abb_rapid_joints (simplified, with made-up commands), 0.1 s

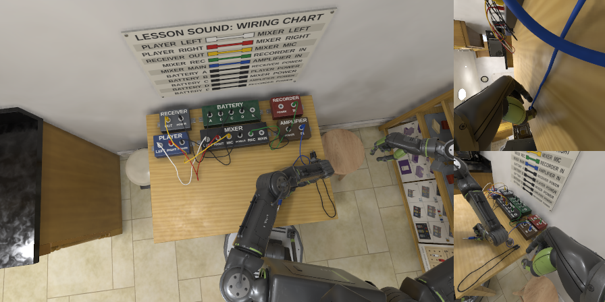R joints 94 56 -91 80 129 -69 -25, 505 -236 1076, -32 27 -91, 64 77 0, 6, tips 15 32 124, 16 62 126, 7 44 75, -9 40 66, -22 39 59. L joints 74 -12 -123 53 107 -115 132, 331 42 832, -73 14 -67, -15 -99 -4, 6, tips 13 -31 124, 15 -62 125, 6 -44 75, -10 -40 66, -21 -39 59. Torso joints 464. Base. Camera 251 275 1965, 21 3 -98, 15 -99 0
T_ROB_R: MoveAbsJ [94.2,56.3,-91.4,79.7,129.4,-69.2,-24.8], v10, fine, tool0;
T_ROB_R: g_MoveTo 5.7;
T_ROB_R: Set_thumb [15.1,32.0,124.1];
T_ROB_R: Set_index [15.6,61.8,125.6];
T_ROB_R: Set_middle [6.6,43.8,74.7];
T_ROB_R: Set_ring [-9.5,40.0,65.7];
T_ROB_R: Set_little [-21.6,39.1,59.4];
T_ROB_L: MoveAbsJ [74.1,-12.1,-122.9,52.7,106.8,-115.2,132.1], v10, fine, tool0;
T_ROB_L: g_MoveTo 6.3;
T_ROB_L: Set_thumb [12.9,-31.4,124.4];
T_ROB_L: Set_index [15.4,-61.7,125.0];
T_ROB_L: Set_middle [6.5,-43.7,74.7];
T_ROB_L: Set_ring [-9.6,-40.2,66.4];
T_ROB_L: Set_little [-21.3,-38.6,59.2];
Set_torso [464.2];
Set_base [0.0,0.0,0.0];

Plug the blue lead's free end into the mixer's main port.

T_ROB_R: g_MoveTo 5.9;
T_ROB_R: Set_thumb [15.3,31.3,124.9];
T_ROB_R: Set_index [15.6,61.7,125.6];
T_ROB_R: Set_middle [6.6,43.8,74.8];
T_ROB_R: Set_little [-21.5,39.1,59.2];
T_ROB_L: MoveAbsJ [73.9,-12.0,-123.0,52.8,106.7,-114.8,132.2], v20, fine, tool0;
T_ROB_L: g_MoveTo 0.0;
T_ROB_L: Set_thumb [15.4,-37.4,124.4];
T_ROB_L: Set_index [15.4,-58.7,126.0];
T_ROB_L: Set_middle [6.4,-43.6,74.7];
T_ROB_L: Set_ring [-9.7,-40.2,66.5];
T_ROB_L: Set_little [-21.0,-38.6,59.2];
